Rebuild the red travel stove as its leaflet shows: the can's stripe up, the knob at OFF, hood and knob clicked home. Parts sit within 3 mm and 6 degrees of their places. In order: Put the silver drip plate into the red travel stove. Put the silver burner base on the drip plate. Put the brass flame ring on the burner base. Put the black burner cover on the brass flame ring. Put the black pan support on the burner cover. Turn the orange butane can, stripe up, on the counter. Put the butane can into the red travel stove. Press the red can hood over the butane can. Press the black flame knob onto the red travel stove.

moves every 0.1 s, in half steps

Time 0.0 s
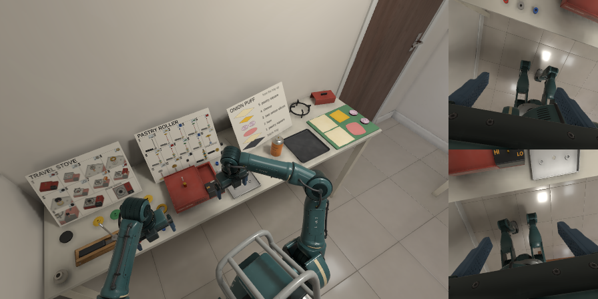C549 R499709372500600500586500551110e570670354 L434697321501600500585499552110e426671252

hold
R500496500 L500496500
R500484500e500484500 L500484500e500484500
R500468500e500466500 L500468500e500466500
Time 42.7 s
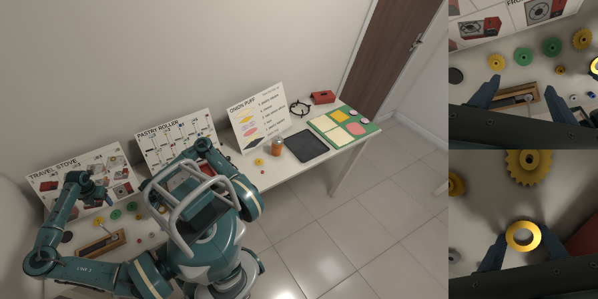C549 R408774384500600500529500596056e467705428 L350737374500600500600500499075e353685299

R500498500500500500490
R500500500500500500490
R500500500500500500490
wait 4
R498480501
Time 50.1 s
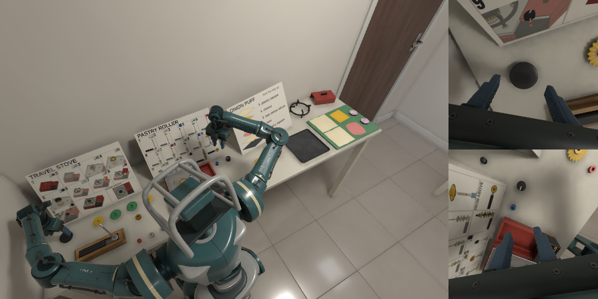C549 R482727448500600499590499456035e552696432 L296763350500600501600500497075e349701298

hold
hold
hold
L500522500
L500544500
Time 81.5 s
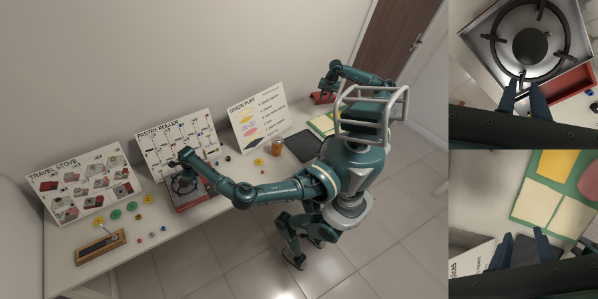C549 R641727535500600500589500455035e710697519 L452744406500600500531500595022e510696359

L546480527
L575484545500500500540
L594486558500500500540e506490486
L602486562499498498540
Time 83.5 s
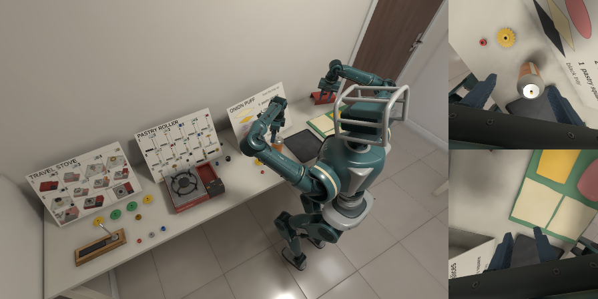C549 R641727535500600500589500455035e710697519 L556732469499600500522501598086e521672404

L557524534
L534528521
L515524508
L505516503
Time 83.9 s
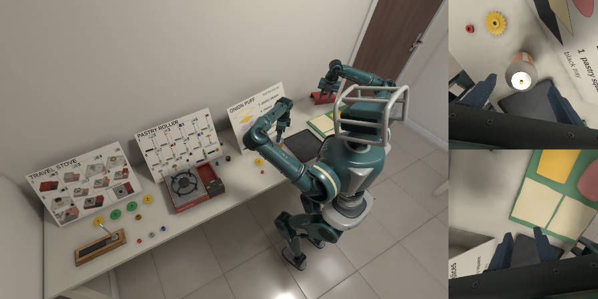C549 R640727535500600500589500455035e710697519 L565737474500600500522500598086e524673412

L500508500
L500504500
L500502500500498500500
L500500500
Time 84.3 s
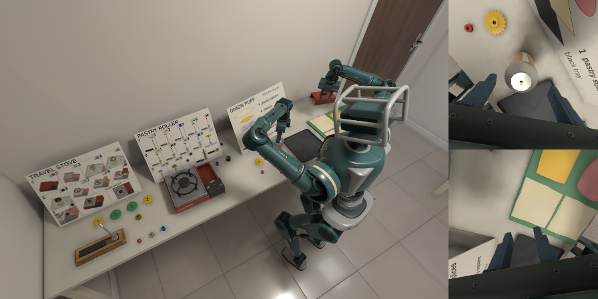C549 R641727535500600500589500455035e710697519 L565738474500600500521500598086e524674413

L500500500
L499516498
L500538494
L498552494
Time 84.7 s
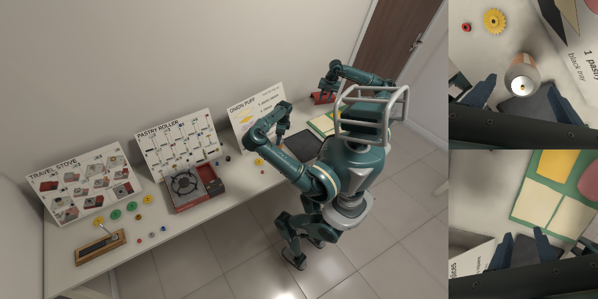C549 R641727535500600500589500455035e710697519 L565743473500600500521500598086e523675413

L499556498
L500552500e497518509
L500544500e499512509
L500530500
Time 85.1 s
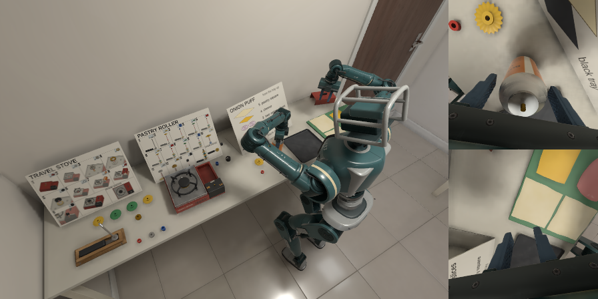C549 R641727535500600500589500455035e710697519 L565753473500600500521500598086e522679415

L500518500
hold
L500502500
L500500500500500500460
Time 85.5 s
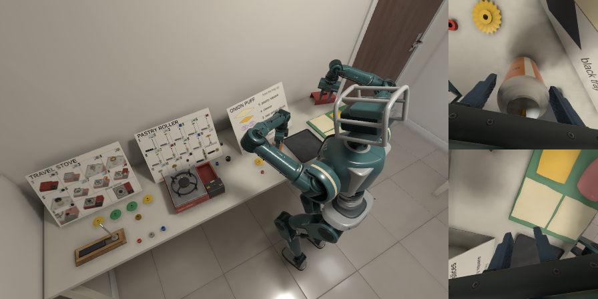C549 R641727535500600500589500455035e710697519 L565755473500600500521500598086e522680416

L500500500500500500460
L500500500500500500460
L500500500500500500460
L500500500500500500460
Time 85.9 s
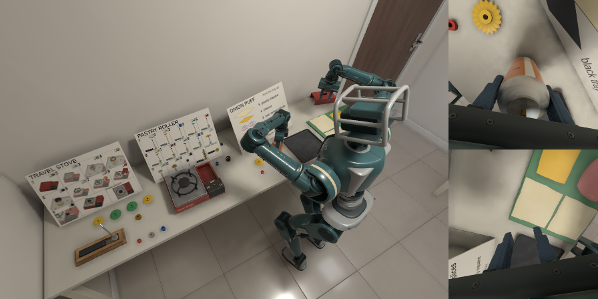C549 R641727535500600500589500455035e710697519 L565755473500600500521500598065e522680416

L500500500500500500490
L500500500500500500490
L500500500500500500490
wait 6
L499500498
hold
hold
L500498500500490500500
L500494500500476500500
L500494500500464500500
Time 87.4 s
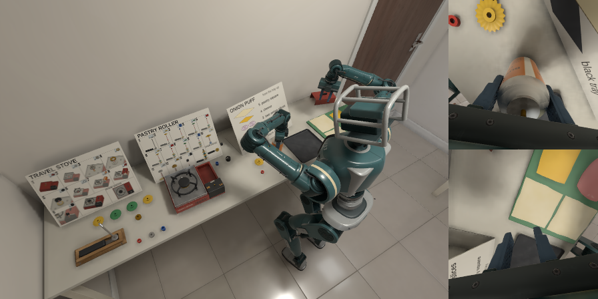C549 R640727535500600500589500455035e710697519 L565755473500600500513500599065e522680415

L500496500500456500500
L500498500500456500500
L500498500500460500500e506486498
L500502500500470500500
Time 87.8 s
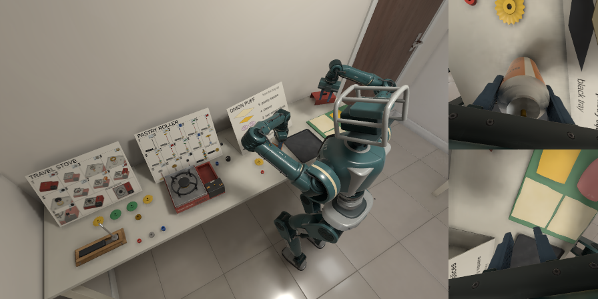C549 R640727535500600500589500455035e710697519 L565755473500600499481500598065e523678415

L502504499500480500500
L502504499500488500500
L500502500500492500500
hold
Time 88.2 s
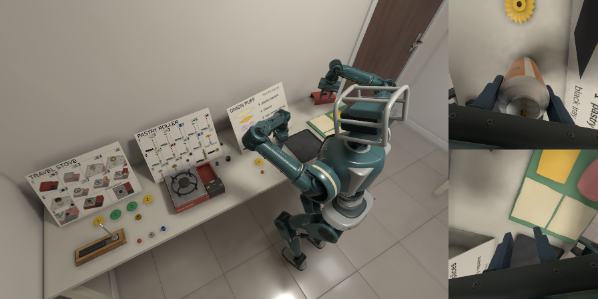C549 R641727535500600500589500455035e710697519 L565755473500600500470500595065e524677416

hold
L500502500500500500522
hold
hold
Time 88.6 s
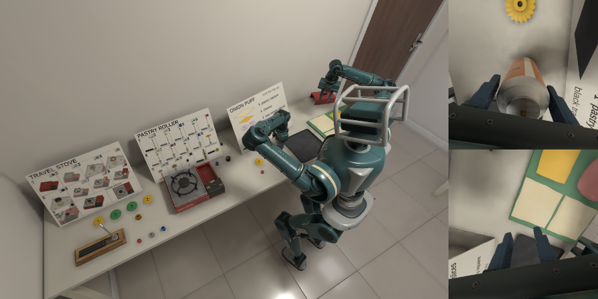C549 R641727535500600500589500455035e710697519 L565756473500600500470500595079e524677416

hold
L500500500501500497500
L500500500505500484500
L500502500511500467500
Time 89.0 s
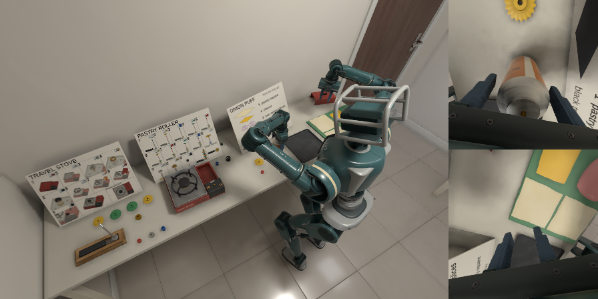C549 R641727535500600500589500455035e710697519 L565756473504600501470500595087e522679414

L500504500515500449500
L502504499519500435500
L503504501521500428500e447596418
L501504502522500430500
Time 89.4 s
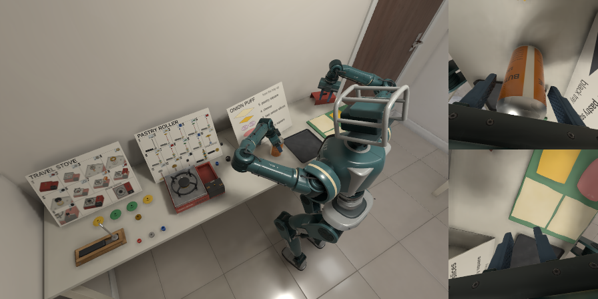C549 R640727535500600500589500455035e710697519 L566756473547587514470500595087e510696398

L501504502518500438500
L500504500517500446500
L501502502513500460500
L500500500509500474500
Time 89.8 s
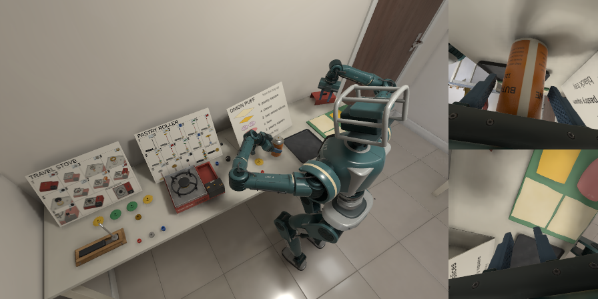C549 R640727535500600500589500455035e710697519 L565757473576560524470500595087e507713388

L500500500505500484500
L500500500503500491500
hold
hold
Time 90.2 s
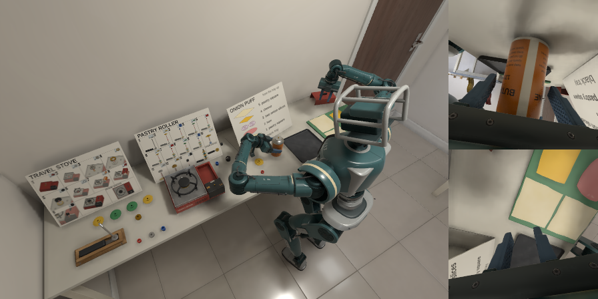C549 R641727535500600500589500455035e710697519 L565757473581553526470500595087e507716387

L500502500499504498500
L497504499499506498500
hold
L500502500500504500500
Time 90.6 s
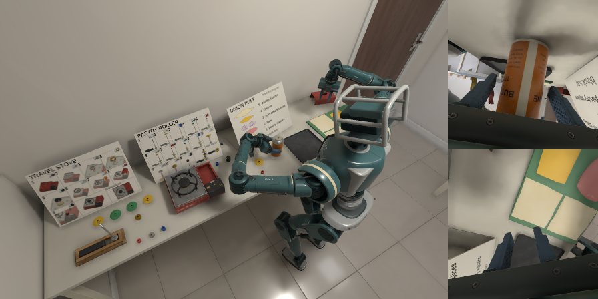C549 R641727535500600500589500455035e710697519 L565758473582552524472500596087e507717388

L500500500
L500500500498500501460
L499500498498500501460
L499500498500500500460
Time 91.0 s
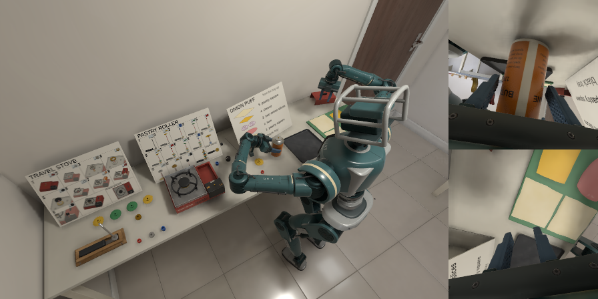C549 R641727535500600500589500455035e710697519 L565758473582553522473501596074e507717388

L500500500500500500460
L500500500500500500460
L500500500500500500490
L500500500500500500490
L500500500500500500490
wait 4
L498474501
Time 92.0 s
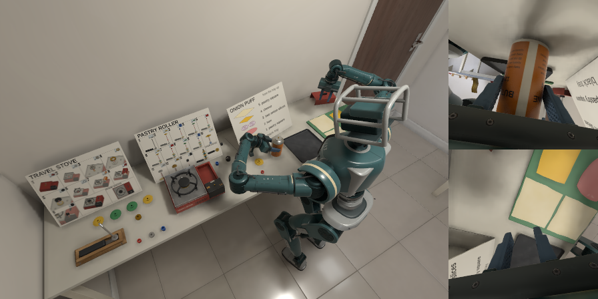C549 R641727535500600500589500455035e710697519 L565758473582553522473501596065e507717388

L491446499e498472492
L470422493503500503500e495458485
L445418486506502506500e497458476
L419428482517508520500
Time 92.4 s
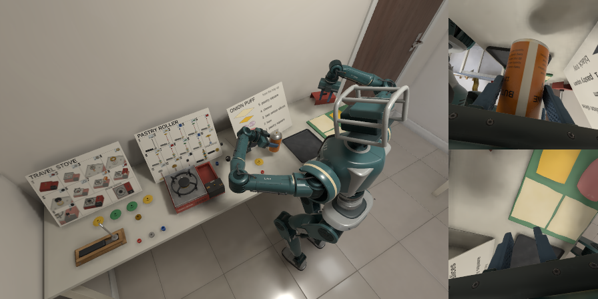C549 R641728535500600500589500455035e710697519 L561746472581554523474499596065e506710385

L400444477528514535500
L390464470533518546500
L385476467535522552500
L380488465534524554500e503480457
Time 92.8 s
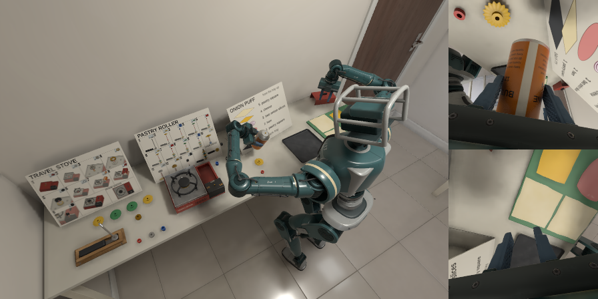C549 R641727535500600500589500455035e710697519 L536735465564572528491470595065e506704376

L379496461532526555500e504486455
L380504458528528554500e506496452
L381510456526528555500e505502456
L381516454522528556500e508504451
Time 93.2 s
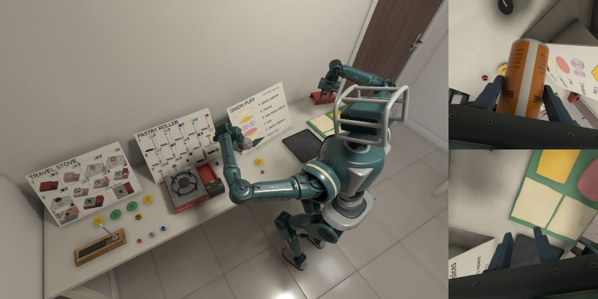C549 R640727535500600500589500455035e710697519 L510735456538586535525454585065e507703366

L384524451520530557500e510508446
L387528448517532562500
L389532447514534565500
L398534449510536566500
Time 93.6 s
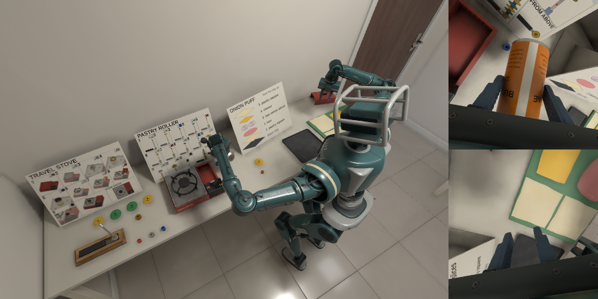C549 R640727535500600500589500455035e710697519 L486741445507591541563464569065e510705354

L406536450507534563500
L422534453503528556500
L437532459502522546500
L456524472501514529500
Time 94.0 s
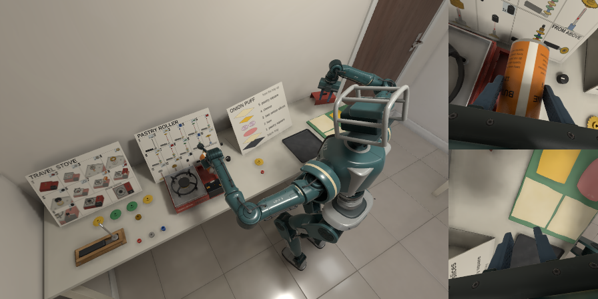C549 R640727535500600500589500455035e710697519 L469748435480587545585493552065e514708344

L471518482500508515500
L484512490500502506500
L494508494
L497502497
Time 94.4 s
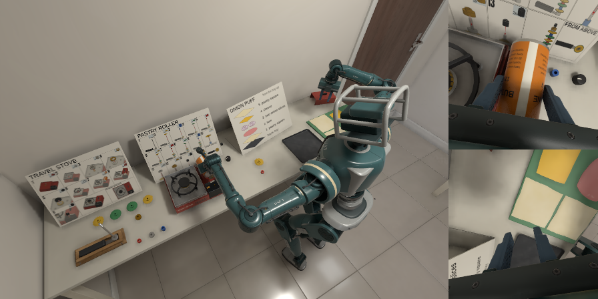C549 R640727535500600500589500455035e710697519 L465751432475585546587499549065e515709342

hold
hold
hold
L502500499
L502504499
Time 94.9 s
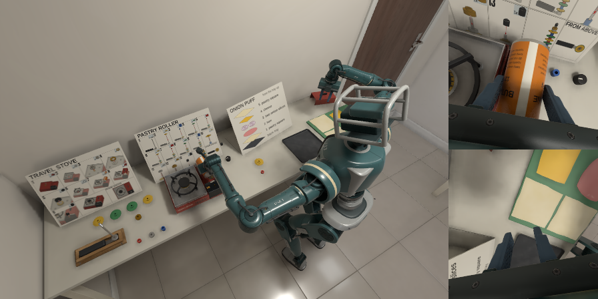C549 R640727535500600500589500455035e710697519 L465751432475585546587499549065e515709342

L501508497
L499508498
L499508498501500502500
L500508500
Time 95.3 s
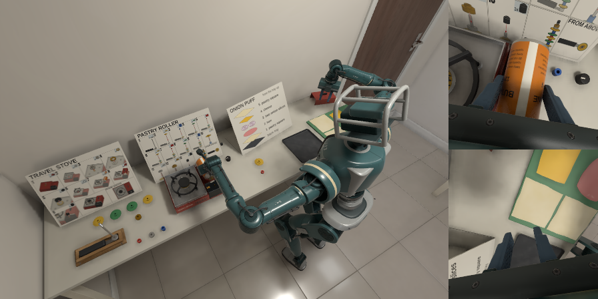C549 R640727535500600500589500455035e710697519 L465754431475585546587499549065e516710341

L502508499
L502508499
L500508500
L500508500
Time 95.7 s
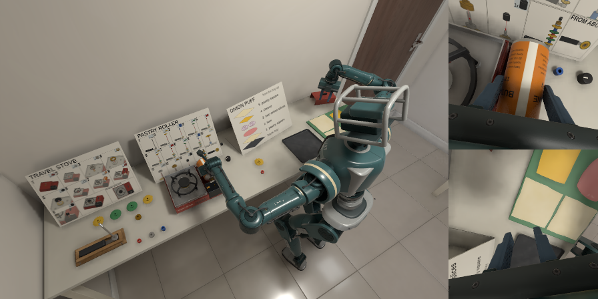C549 R640727535500600500589500455035e710697519 L465756431475585546587499549065e516710341

L500510500
L502510499
L502510499
L500510500
